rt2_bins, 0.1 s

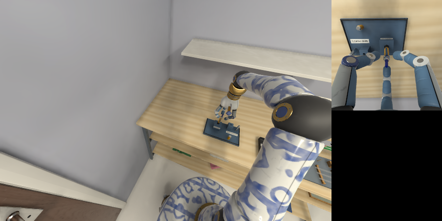R 567 63 140, 0 0 -100, 50 87 0, 31, tips 0 -24 146, 20 11 147, -20 12 146. Base. Camera 12 184 694, 61 28 -74, 41 -91 0

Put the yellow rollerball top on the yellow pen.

0 128 127 135 128 128 128 191 128 128 128 128 128 128 128 128 128 128 128 128
